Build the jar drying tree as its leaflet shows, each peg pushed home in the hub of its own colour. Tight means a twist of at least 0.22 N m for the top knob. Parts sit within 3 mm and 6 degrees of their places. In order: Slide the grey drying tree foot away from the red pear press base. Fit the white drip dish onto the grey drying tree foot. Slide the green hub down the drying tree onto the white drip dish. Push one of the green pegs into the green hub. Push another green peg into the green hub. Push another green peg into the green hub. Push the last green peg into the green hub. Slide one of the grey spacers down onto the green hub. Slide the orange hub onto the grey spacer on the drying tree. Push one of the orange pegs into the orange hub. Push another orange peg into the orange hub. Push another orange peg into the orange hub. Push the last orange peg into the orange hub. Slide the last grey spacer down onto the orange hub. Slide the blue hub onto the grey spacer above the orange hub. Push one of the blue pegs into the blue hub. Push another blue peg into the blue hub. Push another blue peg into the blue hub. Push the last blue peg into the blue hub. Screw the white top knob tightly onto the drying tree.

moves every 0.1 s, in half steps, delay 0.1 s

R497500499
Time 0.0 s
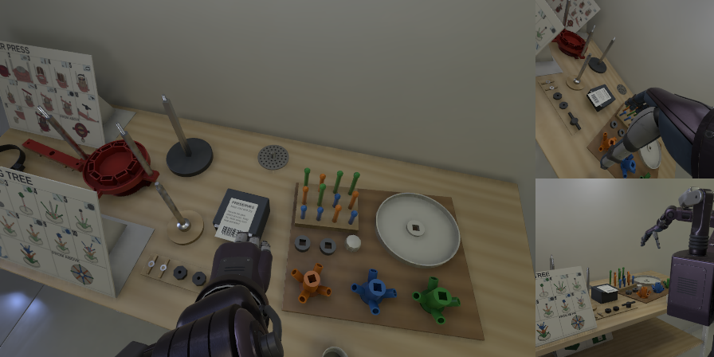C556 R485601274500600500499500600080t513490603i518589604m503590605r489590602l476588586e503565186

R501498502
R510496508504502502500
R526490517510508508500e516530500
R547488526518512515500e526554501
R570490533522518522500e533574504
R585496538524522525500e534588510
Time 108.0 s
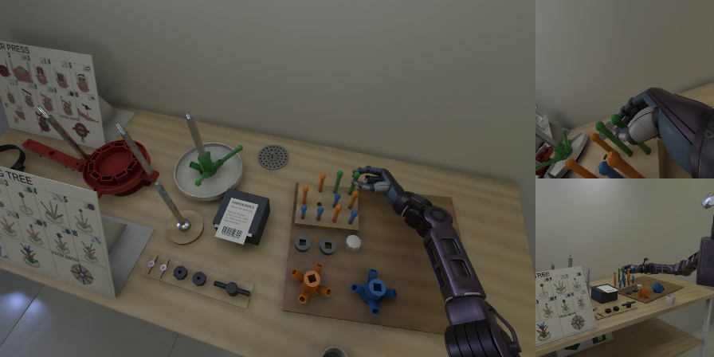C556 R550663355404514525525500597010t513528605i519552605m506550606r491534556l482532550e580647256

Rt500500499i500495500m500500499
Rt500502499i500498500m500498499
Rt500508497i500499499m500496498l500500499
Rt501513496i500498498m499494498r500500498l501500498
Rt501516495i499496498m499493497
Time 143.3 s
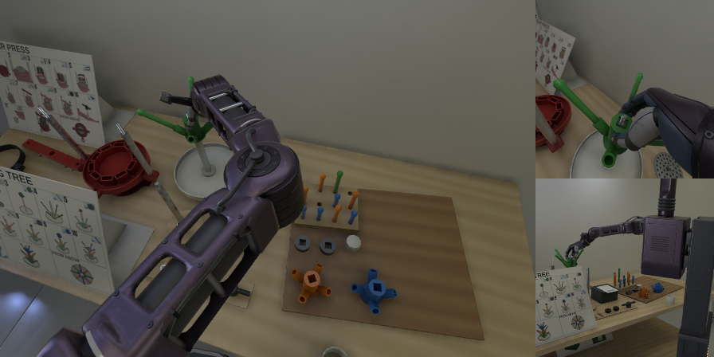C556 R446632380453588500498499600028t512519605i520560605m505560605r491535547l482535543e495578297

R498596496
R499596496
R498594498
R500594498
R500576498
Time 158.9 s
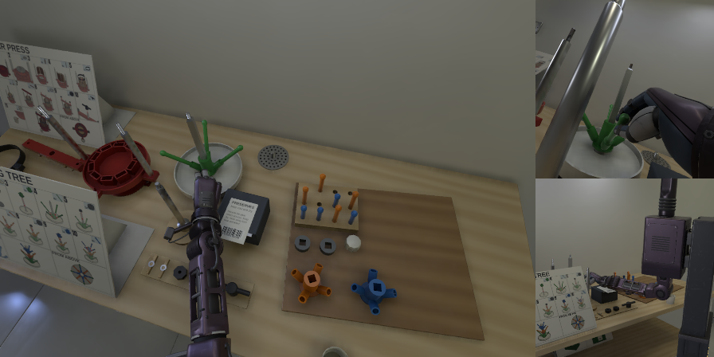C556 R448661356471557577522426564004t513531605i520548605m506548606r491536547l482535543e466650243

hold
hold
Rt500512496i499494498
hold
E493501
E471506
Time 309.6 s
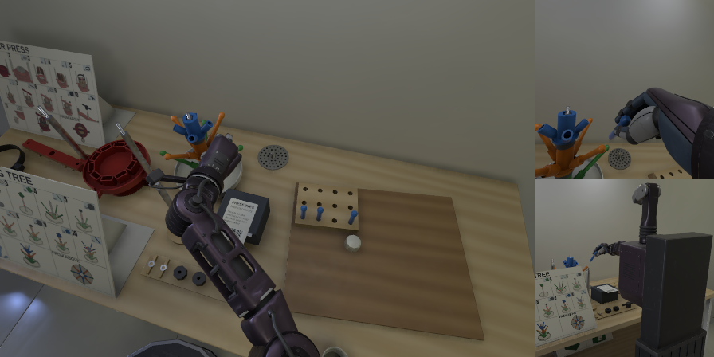C556 R464621352478564573560450562004t513530604i520545605m505548605r492536547l482535543e498625252

R423498518518474490500
R455516526510484493500i499498500m500495498
R480522523t500510497i499497499
R492512513t500509497i499498499
R497504502
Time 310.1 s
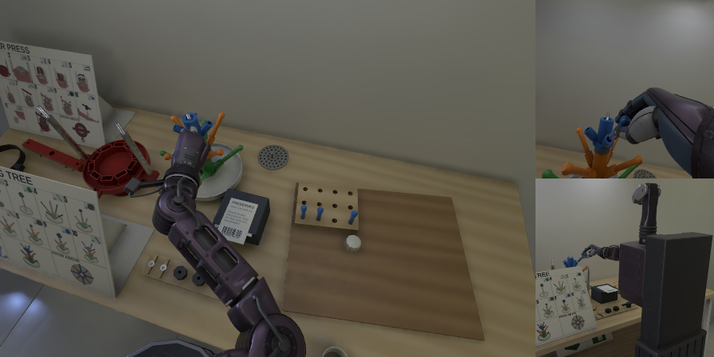C556 R448622357469558575544438565004t513530605i520545605m506548606r492536547l482535543e493629258

hold
hold
hold
hold
R498500501502500499500
R499502506503502498500
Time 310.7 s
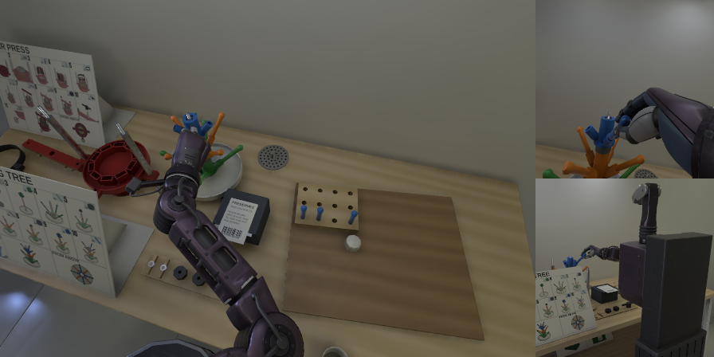C556 R448623357469558575544438565004t513530604i520546605m506548606r492536547l482535543e492630258

R498506508
R498506508502502499500
R497508507
R497506507t499508498m499494497
R496508508
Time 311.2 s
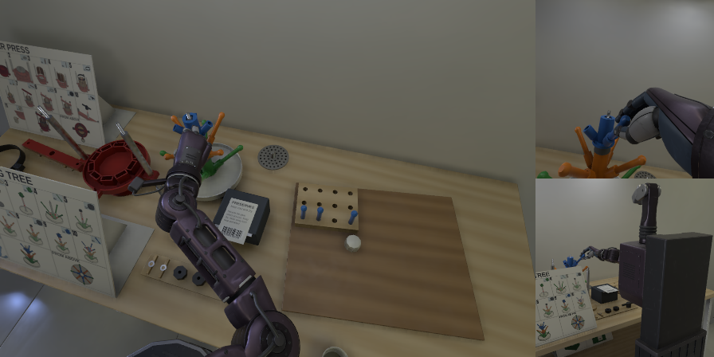C556 R448624359471557577544437564004t513530604i520546605m506548606r492536547l482535543e491631259

R496508508
R496508508
R497508507
R496508508500502500500
R496508508
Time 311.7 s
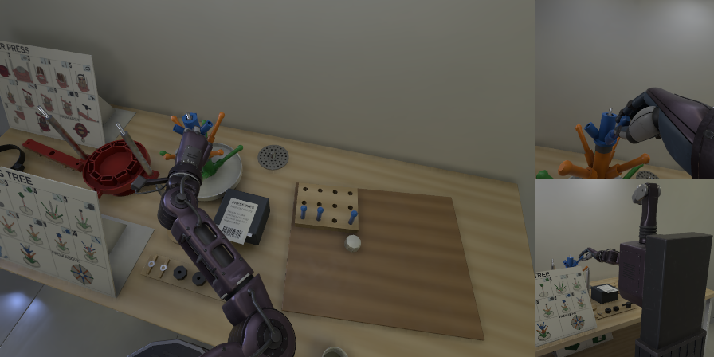C556 R448627362471557577544437564004t513530605i520546605m505548605r492536547l482535543e490633260

R496506508
R497506507
R497506507
R497508507
R496508508t499509497m500494497
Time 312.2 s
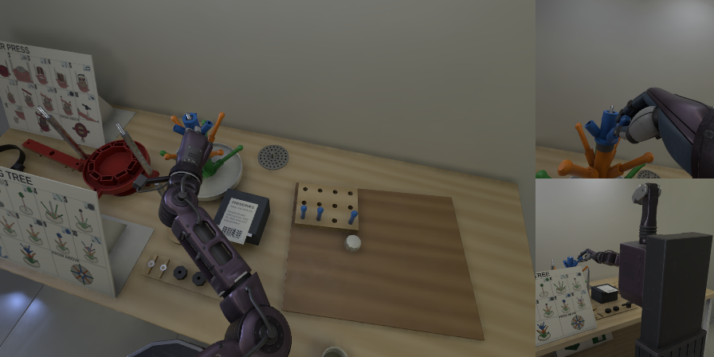C556 R448628364471557577545437563004t513530605i519546605m505548605r492536547l482535543e488634261

R497500499t499510496i500497499m500493497
Rt499511496i500496499
hold
hold
Ri499497499
hold
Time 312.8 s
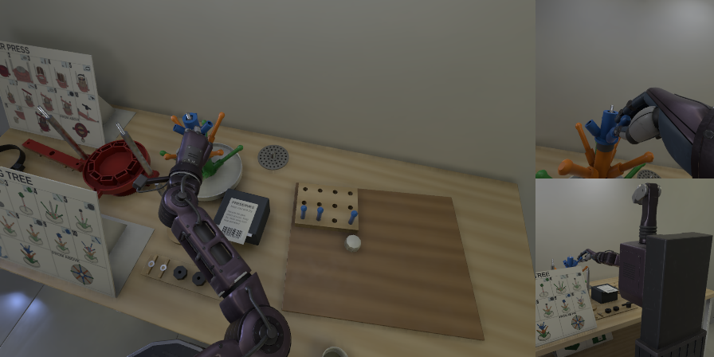C556 R448629364471557577545437564004t513530604i520545605m505548605r492536547l482535543e488634261

Rt499507498i499498499m500495498
Rt500502500i500499500m500498500
Rt500499500i500501500m500501500
Rt500497500i500503500m500504500
Rt500495500i500507500m500506500
Rt500494500i501510500m500507500r500499504l500498502
Rt500497500i500507500m500504500r500499503l500499504
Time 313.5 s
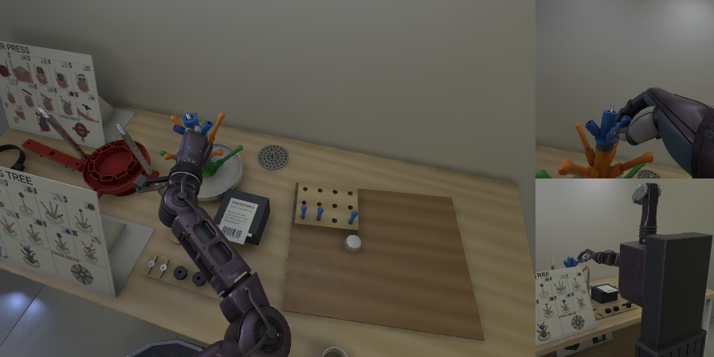C556 R448629364471557577545437564010t513527605i520548605m506552605r492536547l482535543e488634261

Rm500501500r500498504l500499503
R498494494t500495500i499506500m500505500r500499504
R502480477r500499504l500500501
R512468461497502499500t500497500i500503500m500503500r500500503l500500501
R542482452488508503500l500500501
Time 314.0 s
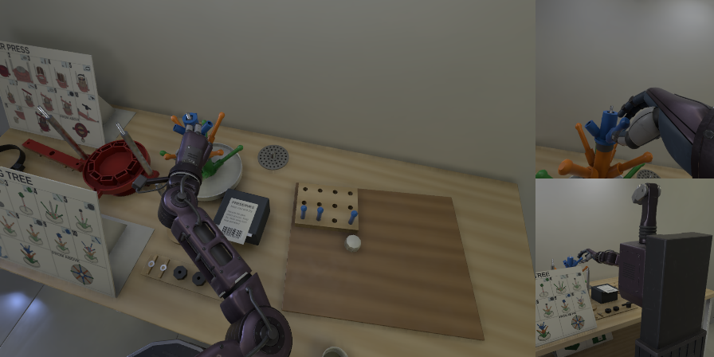C556 R448627362471557577545437564025t513520605i520559605m506559605r492534553l482533546e489634260

R572506454480514506500r500500501l500500501
R592530462475518510500l500500501e541468446
R598542470472520509500l500500501
R599548474472522509500l501500502
R599548474472520509500
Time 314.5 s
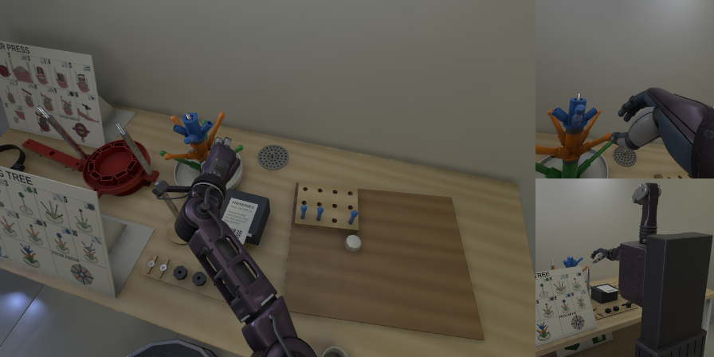C556 R467630352476568570556451567026t513520605i520559605m506559605r492534555l481533548e498627249

R599550474471520510500
R599548474472520509500
R600548476472520509500e514476478
R597548476472520509500e512476485
R599548474472522509500
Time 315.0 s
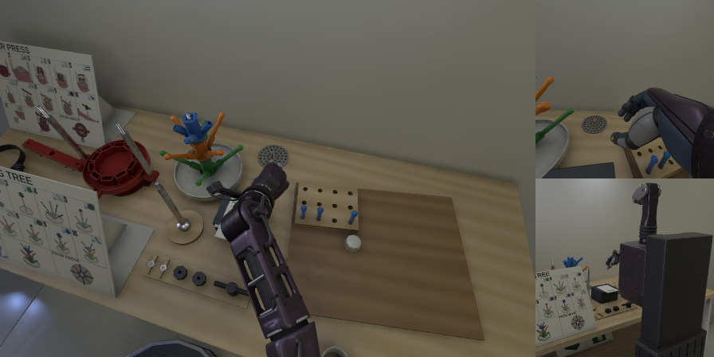C556 R493644345481581555571473565026t513520605i520559605m506559605r492534555l482533550e503622240

R597548476472520509500
R597546476472520509500
R591544477474518508500
R571536481480516506500
R550524488486512505500
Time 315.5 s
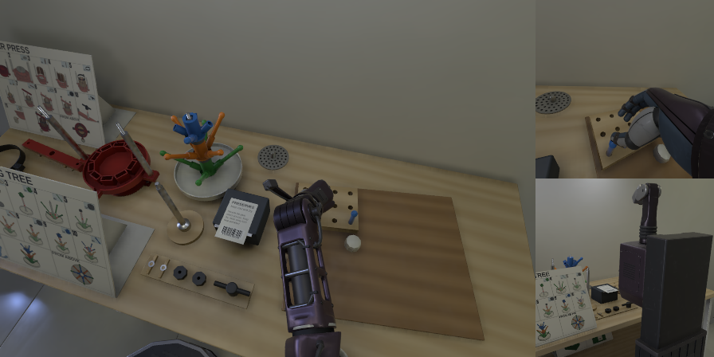C556 R518657338481591537583495555026t513520605i520559605m506559605r492534555l482533550e503619241

R523510494
R505502497497502499500
R499498498
hold
R497498499
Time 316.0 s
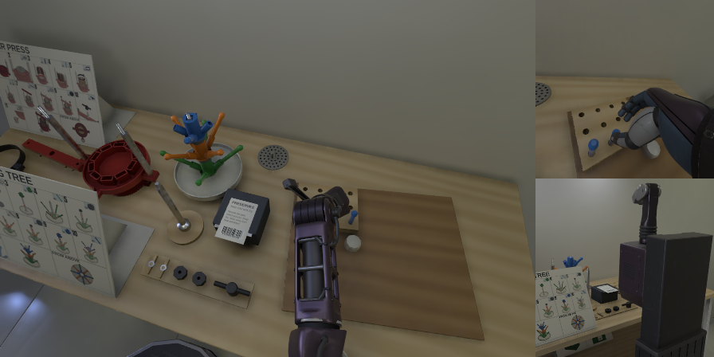C556 R525660336481593532586500551026t513520605i520559605m506559605r492534555l482533550e503619243

hold
hold
R497500499
R497514499
R497530499
R497544499
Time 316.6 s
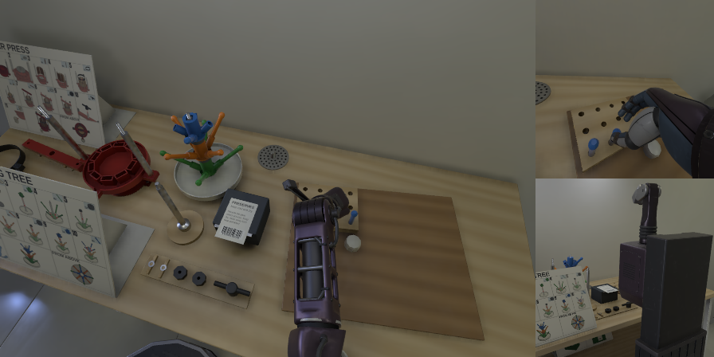C556 R525662336481593532586500551026t513520605i520559605m506559605r492534555l482533550e503620243

R497548499
R497542499
R497530499
R497514499
hold
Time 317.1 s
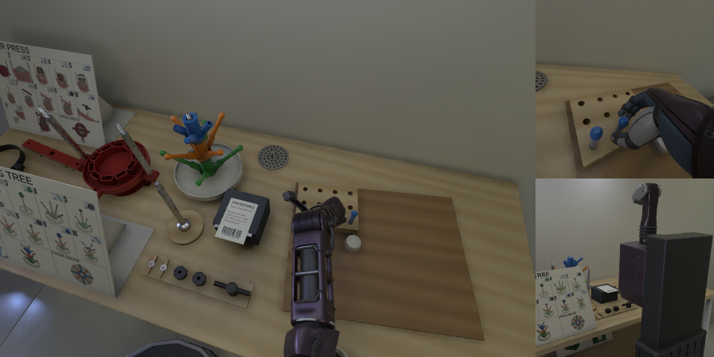C556 R525672337481593532586500551026t513520605i520559605m506559605r492534555l482533550e501624244

hold
Rt500506500i500495500m500494500
hold
Ri500495500m500494500
Rt500505500i500495500m500494500
Rt500505500i500495500m500494500
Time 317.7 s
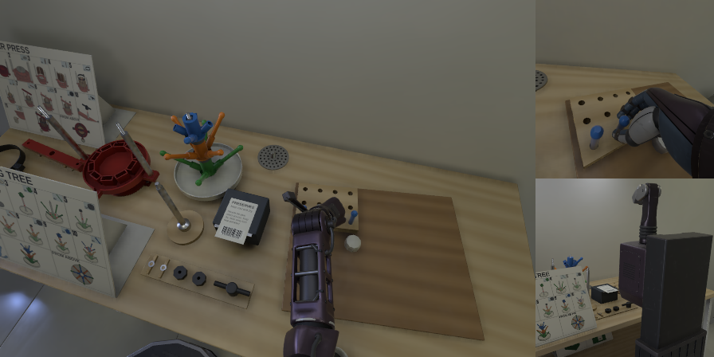C556 R525673337481593532586500551015t513525605i520554605m506553606r492534555l482533550e501624244

Rt500505500i500495500m500494500
Rt500505500i500495500m500494500
Rt500500499i500495500m500499499
Ri500494500
R497500499t500504499i499496500m499496498
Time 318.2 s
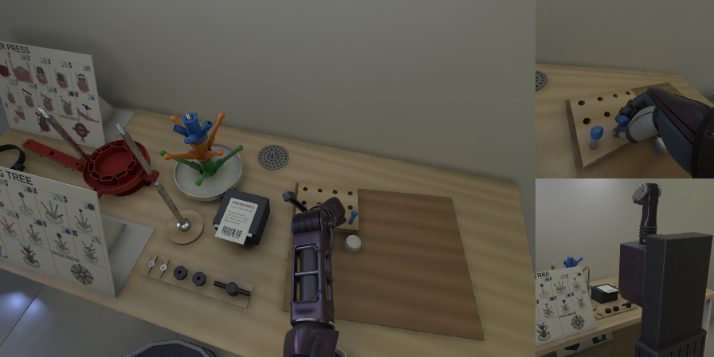C556 R525672336481593532586500551007t513528605i520546606m506549606r492534555l482533550e501624244

Rt500510498i499498499m499494498
Rt501515496i499498498m499493498r500500498l500500498
Rt501513496i499498498m500494498
Rt500511497r500500497
Rm500493497l500500498
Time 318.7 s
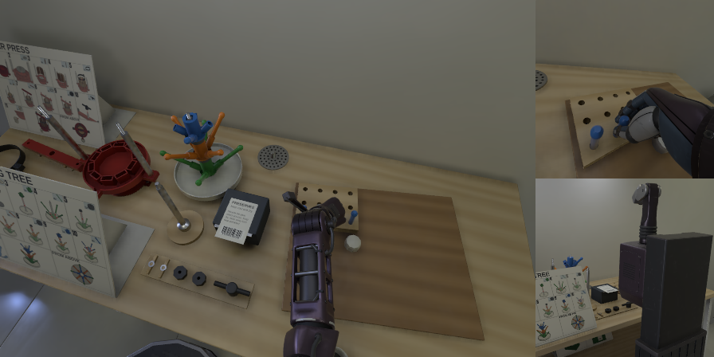C556 R525673337481593532586500551004t514530605i520545605m505548606r492533554l482533548e501624244

Ri499496499r500500498
hold
Rr500500498l501501498
R497484499
R499460498
R502428499498496494500i499497498r500501498l500500498e512464497
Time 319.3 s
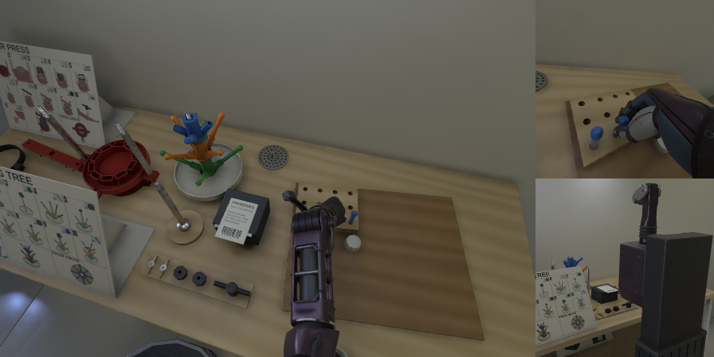C556 R525671337481593532586500551004t513530605i520545605m505548606r492533550l483534545e501624243

R506402501493490486500
R509388503487486477500
R513390505484482472500
R516390506483480471500t499510497r500501499l500501500
R516390506482478469500
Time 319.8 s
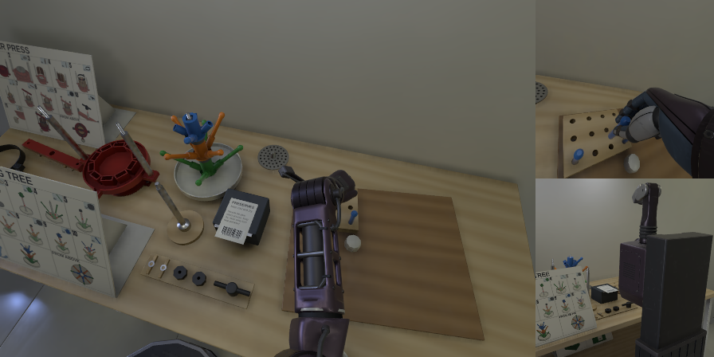C556 R528646337494597522579491561004t513530605i519545605m505548606r492534549l482534543e503614245

R515392504483478471500
R517392503483480468500
R515394504484480470500
R515394504484480470500t499510497r499501499
R511410502485482474500e490448524
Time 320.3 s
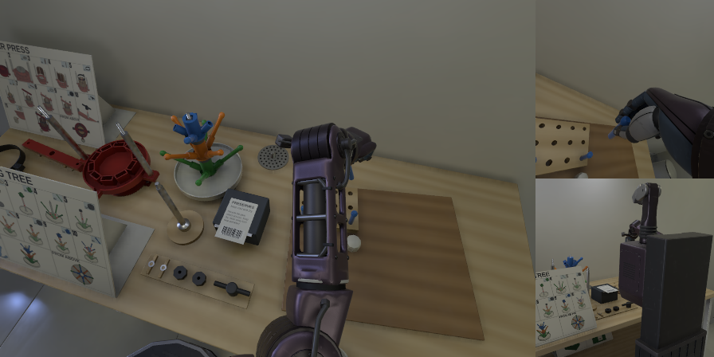C556 R534619338518598508562482576004t513530605i519545605m505548606r492535548l482535543e502602252

R508430502488488479500t499512496m499492496l500500499
R504456499493492486500t499511497m499492497
R500480500t498510497i500498500
hold
R497498499i500497499
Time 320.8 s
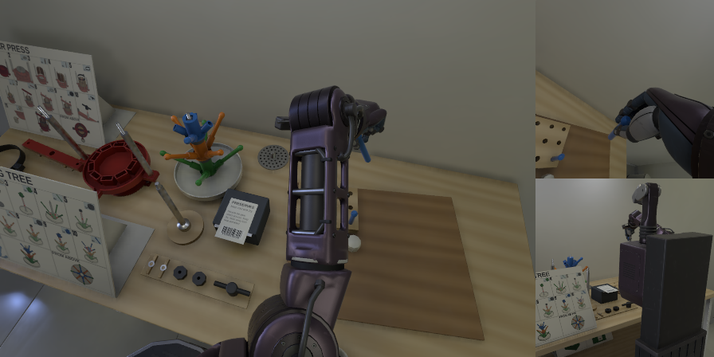C556 R536606338530595503553481582004t512530605i520546605m505548607r491536547l482535543e500594256

hold
hold
B499505502
B498515507
B496527512
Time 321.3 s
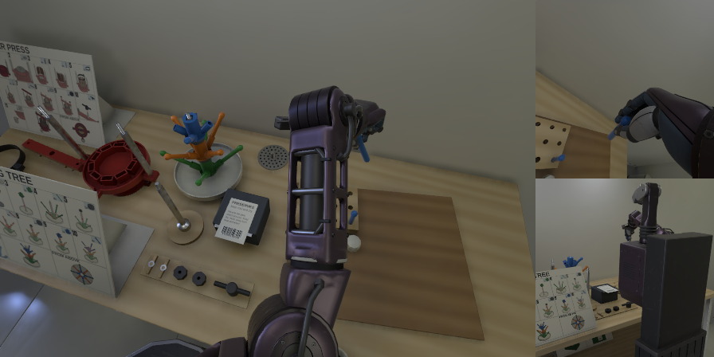C556 R535607339530595503553481582003t512530605i520545605m505549607r491536547l482535543e499594256

B494537516
B493545520
B492553524
B490559527
B489563529
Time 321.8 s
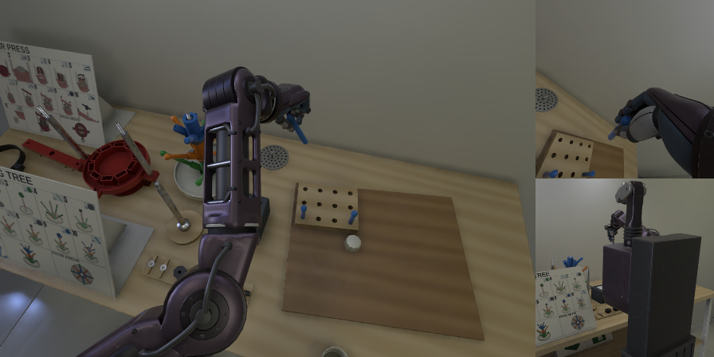C556 R502606353529595505547481586003t512530605i520545605m505549607r491536547l482535543e476594267

B489566530
B489566530
B489567531
B489564529
Ri499499500m500491496l500500501 B490559526
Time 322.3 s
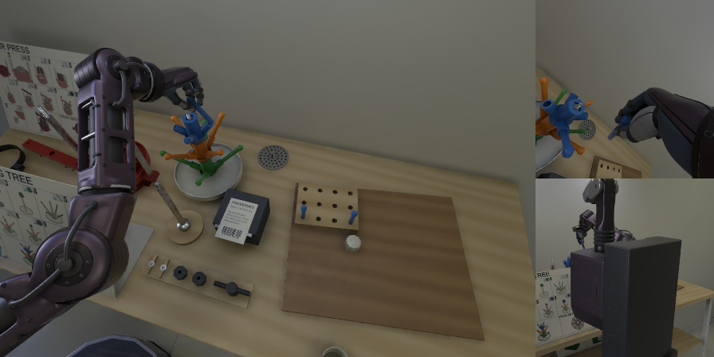C556 R451606369529595508537481591003t512530605i520545605m505549607r491536547l482535543e435594280

B491553524
B493545521
B495536517
B496525512
B498515507
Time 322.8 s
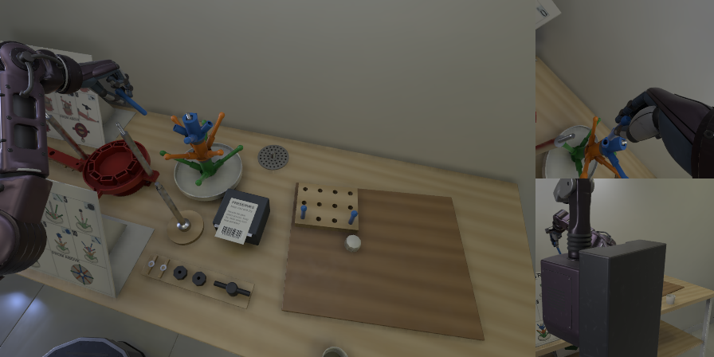C556 R414606377528595511530481593004t512530605i520545605m505549607r491536547l481535543e403594287

hold
hold
hold
hold
hold
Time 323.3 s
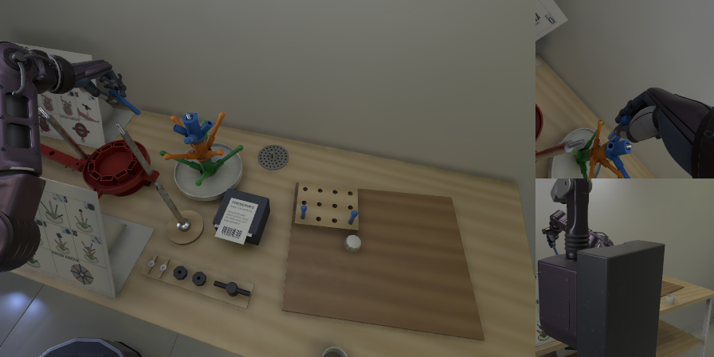C556 R412607377528595511529481594004t512530605i520545605m505549607r491536547l481535543e398594288

hold
hold
hold
R504508499499496492500
R508520499499490484500
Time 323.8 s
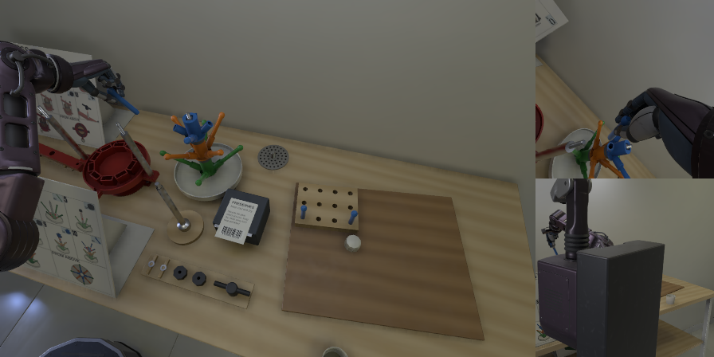C556 R411606378528595511529481594004t512530605i520545605m505549607r491536547l481535543e398594288

R515532499497486478500
R520540497497482472500
R527546499496480470500
R532550500497482472500
R532544500498488482500
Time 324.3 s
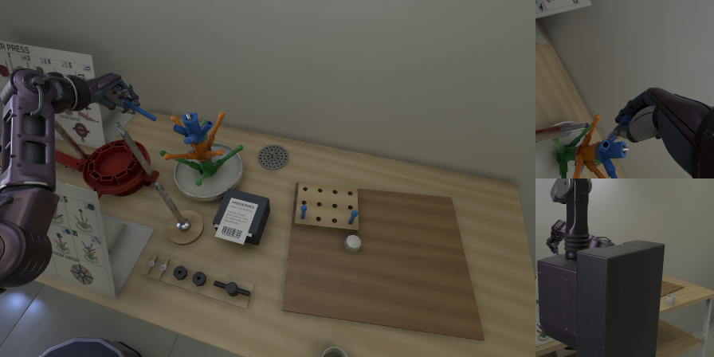C556 R417616378547587514511479597004t512530605i520545605m505549607r491536547l481535543e401599285

R529534499499494492500
R518520498t499509497m500490495
hold
hold
hold
